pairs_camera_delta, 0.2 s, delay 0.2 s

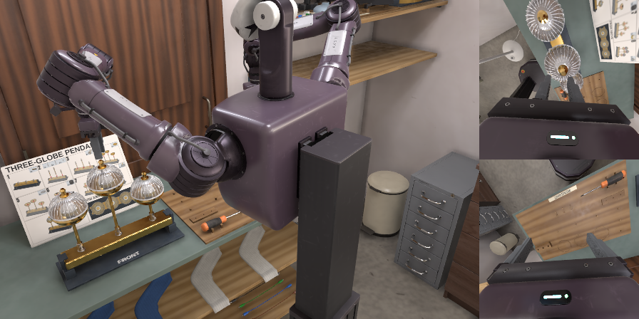R 83 -170 1450, 11 88 47, -95 23 -21, 110. L -415 -23 1170, 4 87 49, -14 -48 86, 32. Base. Camera 933, -4 -87 -49

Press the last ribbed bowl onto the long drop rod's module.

R: position x=+0 y=+0 z=-1 | L: position x=+39 y=-7 z=-69 rotation rx=-0.1 ry=+0.0 rz=-0.1 | base forward=+0 left=+0 turn_left=+0.0
